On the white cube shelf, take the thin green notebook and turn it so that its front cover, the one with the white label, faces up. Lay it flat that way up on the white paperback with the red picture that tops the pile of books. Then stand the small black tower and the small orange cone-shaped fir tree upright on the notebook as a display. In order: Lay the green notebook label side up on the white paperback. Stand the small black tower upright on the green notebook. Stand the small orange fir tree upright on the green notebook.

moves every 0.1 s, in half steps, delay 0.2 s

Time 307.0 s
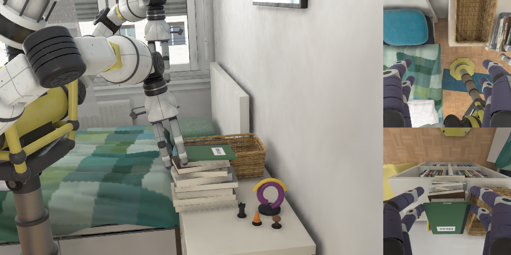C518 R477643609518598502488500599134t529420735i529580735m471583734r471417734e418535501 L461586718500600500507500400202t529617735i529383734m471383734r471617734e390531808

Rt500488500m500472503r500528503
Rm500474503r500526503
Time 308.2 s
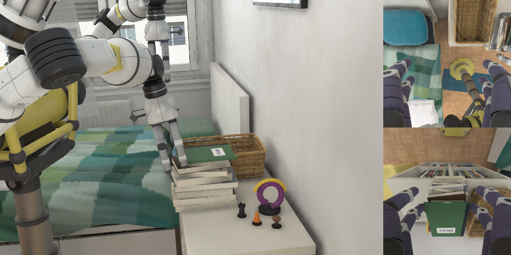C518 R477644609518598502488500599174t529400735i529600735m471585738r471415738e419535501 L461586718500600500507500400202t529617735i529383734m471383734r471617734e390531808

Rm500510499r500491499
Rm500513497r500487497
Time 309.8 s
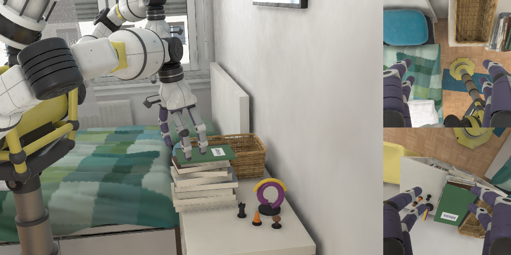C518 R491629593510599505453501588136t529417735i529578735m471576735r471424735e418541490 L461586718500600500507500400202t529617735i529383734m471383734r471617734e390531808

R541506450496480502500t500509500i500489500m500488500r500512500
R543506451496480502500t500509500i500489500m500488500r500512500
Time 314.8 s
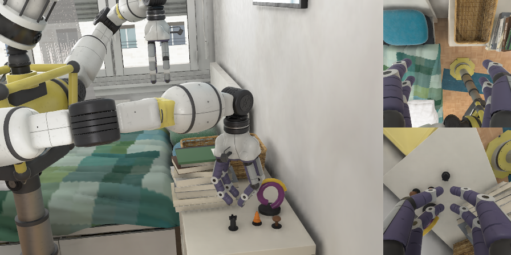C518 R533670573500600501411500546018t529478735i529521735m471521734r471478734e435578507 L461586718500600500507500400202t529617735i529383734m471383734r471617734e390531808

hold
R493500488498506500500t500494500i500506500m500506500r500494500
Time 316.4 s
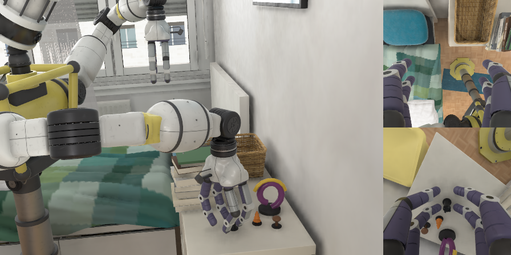C518 R520683555500600500438500578031t529472735i529529735m471528735r471471735e428578484 L461586718500600500507500400202t529617735i529383734m471383734r471617734e390531807

R500502500t500501500i500499500m500499500
R500504500t500502499i500496498m500494498r500505498
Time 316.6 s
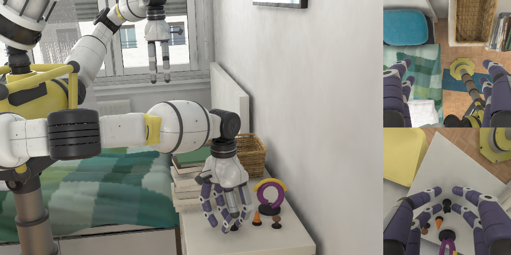C518 R521683555500600500437500578027t529474735i529526735m471527735r471472735e428578484 L461586718500600500507500400202t529617735i529383734m471383734r471617734e390531807

hold
Rt500502499i500497499m500493499r500506499
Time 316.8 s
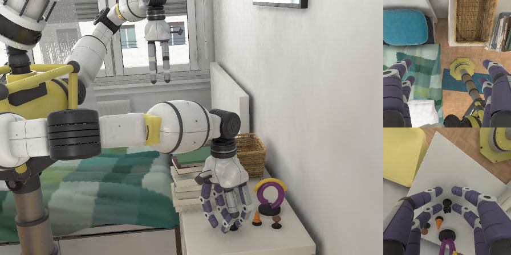C518 R521683555500600500437500578024t529475734i529525734m471527735r471472735e428579484 L461586718500600500507500400202t529617735i529383734m471383734r471617734e390531808

R500496500i500498500m500494499
R500480500
R500464500t500501500
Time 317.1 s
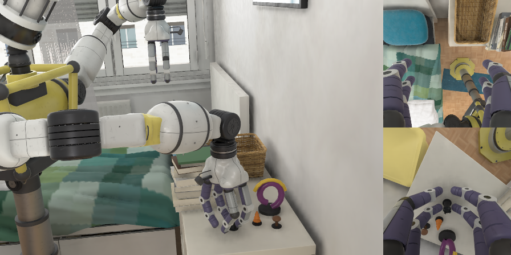C518 R521683555500600500437500578021t529476734i529522733m471526735r471472735e428578484 L461586718500600500507500400202t529617735i529383734m471383734r471617734e390531808

R500448500
R500446500
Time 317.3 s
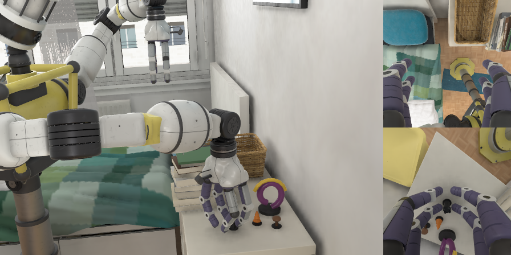C518 R521681555500600500437500578020t529477734i529522733m471526735r471472735e428576484 L461586718500600500507500400202t529617735i529383734m471383734r471617734e390531807

R500454500
R500470500
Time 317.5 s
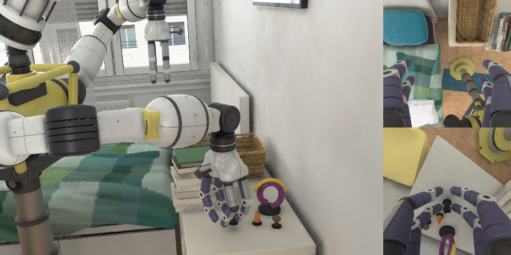C518 R521675555501600500437500578019t529477734i529521733m471526735r471472735e427574484 L461586718500600500507500400202t529617735i529383734m471383734r471617734e390531807

R500490500
hold
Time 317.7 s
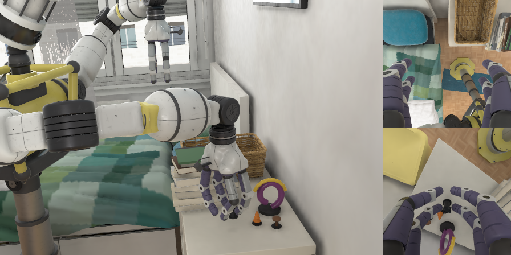C518 R520670555501600500437500578019t529477734i529521733m471526735r471472735e427572484 L461586718500600500507500400202t529617735i529383734m471383734r471617734e390531807

hold
hold
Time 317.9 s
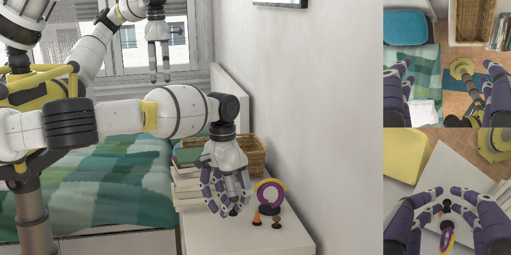C518 R521669555500600500437500578019t529477734i529521733m471526735r471472735e427572484 L461586718500600500507500400202t529617735i529383734m471383734r471617734e390531808

hold
hold
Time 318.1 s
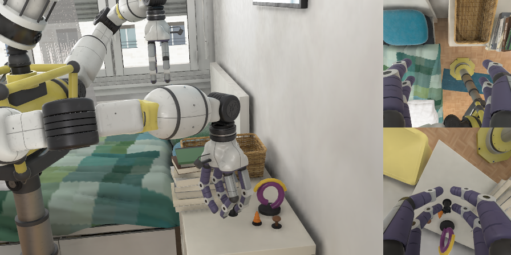C518 R521669555500600500437500578019t529477734i529521733m471526735r471472735e427572484 L461586718500600500507500400202t529617735i529383734m471383734r471617734e390531807

hold
R495478510
R493452524
R488428537
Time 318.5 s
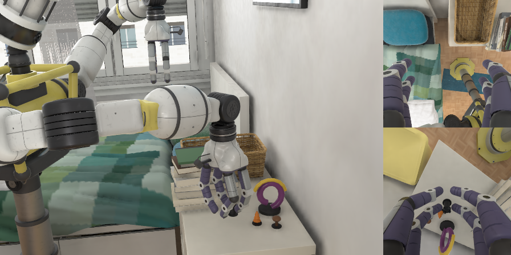C518 R520668556500600500437500578019t529477734i529521733m471526735r471472735e427571484 L461586718500600500507500400202t529617735i529383734m471383734r471617734e390531808

R483418545500502500500e498448528
R481414551
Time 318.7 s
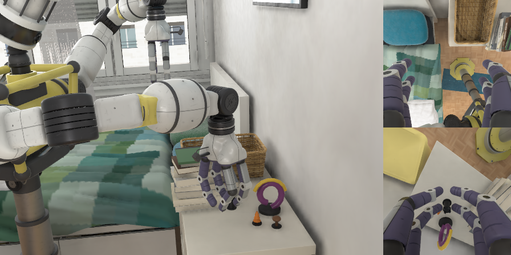C518 R519660560501600500438500578019t529477734i529521733m471526735r471472735e427567486 L461586718500600500507500400202t529617735i529383734m471383734r471617734e390530807

R480414557500502502500
R480422561500502502500
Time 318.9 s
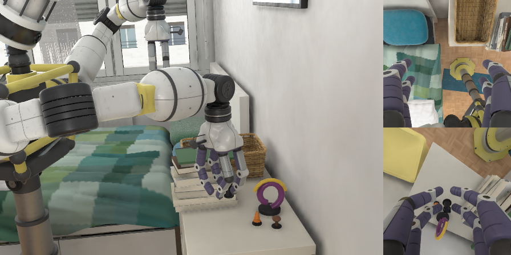C518 R517651565501600500438500579019t529477734i529521733m471526735r471472735e426561489 L461586718500600500507500400202t529617735i529383734m471383734r471617734e390530807

R480424567500502502500
R477432575500504502500
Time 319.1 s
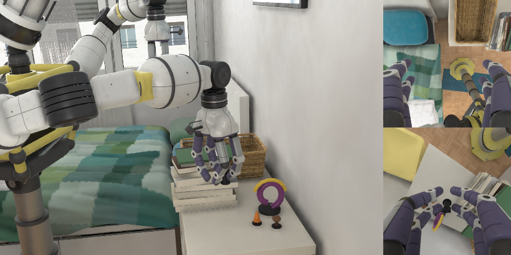C518 R515642572501600500439500579019t529477734i529521733m471526735r471472735e426556493 L461586718500600500507500400202t529617735i529383734m471383734r471617734e390530807

R475442583
R474462589500502500500
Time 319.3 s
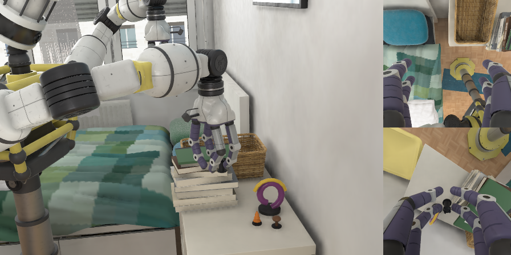C518 R512634579500600500440500580019t529477734i529521733m471526735r471472735e426552498 L461586718500600500507500400202t529617735i529383734m471383734r471617734e390530807

R474476595500502500500
R474486597500504500500
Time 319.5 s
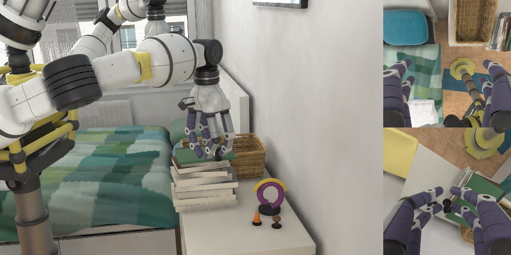C518 R509630589500600500441500581019t529477734i529521733m471526735r471472735e427550505 L461586718500600500507500400202t529617735i529383734m471383734r471617734e390530807

R474494595
R482510569
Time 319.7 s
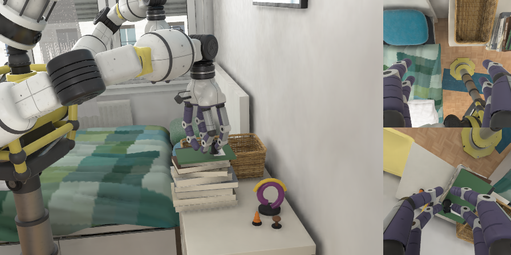C518 R506628599500600499442501582019t529477734i529521733m471526735r471472735e428548512 L461586718500600500507500400202t529617735i529383734m471383734r471617734e390530807

R490524537502500500500
R497530514
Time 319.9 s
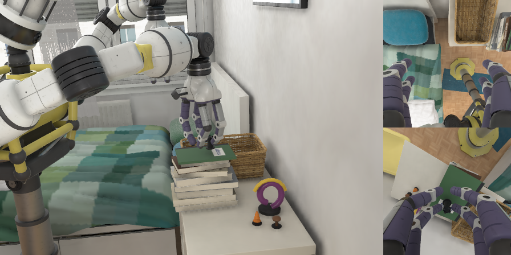C518 R504628608500600499442501582019t529477734i529521733m471526735r471472735e428548518 L461586718500600500507500400202t529617735i529383734m471383734r471617734e390530807

R500526502
R500514498t500497500i500503500m500498498r500502498
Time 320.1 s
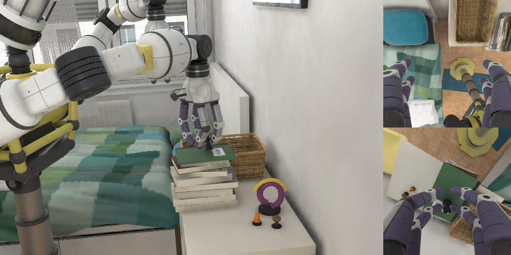C518 R504631609500600499443501582019t529477734i529521733m471526735r471472735e429549519 L461586718500600500507500400202t529617735i529383734m471383734r471617734e390530807

R500506498t500492501i500509501m500504499r500497499
Rt500489501i500513502m500509500r500493500
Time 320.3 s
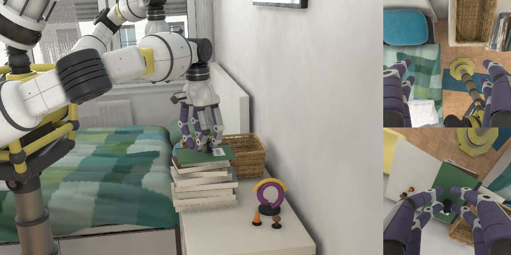C518 R504633609500600499443501582019t529477734i529522733m471526735r471472735e429550518 L461586718500600500507500400202t529617735i529383734m471383734r471617734e390531808

Rt500491501i500511501m500509500r500493500
R500500500t500495500
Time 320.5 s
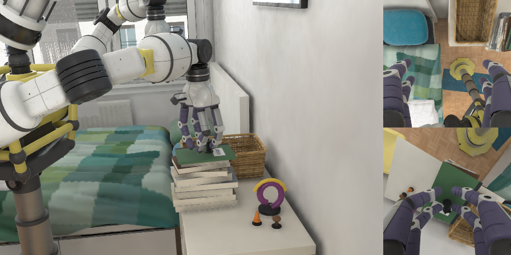C518 R504634609500600500443500582033t529470734i529529734m471529734r471470734e429550518 L461586718500600500507500400202t529617735i529383734m471383734r471617734e390531808

Rm500502500r500498500
R500496500
